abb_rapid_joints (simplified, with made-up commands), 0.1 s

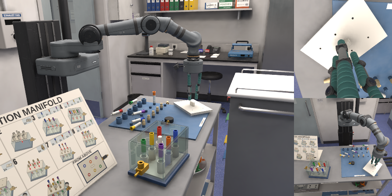R joints -7 -22 75 45 -20 71 -36, 657 266 77, 0 0 -100, 71 -70 0, 31. Torso joints 897. Base. Camera 972 -1028 509, -39 87 -31, 92 40 -3
MoveAbsJ [-7.4,-21.9,74.6,45.0,-19.9,71.3,-35.7], v10, fine, tool0;
g_MoveTo 30.9;
Set_torso [896.8];
Set_base [0.0,0.0,0.0];

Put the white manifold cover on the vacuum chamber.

MoveAbsJ [-7.5,-21.8,75.9,44.5,-19.5,70.3,-35.4], v60, fine, tool0;
Set_base [0.0,-0.2,0.0];
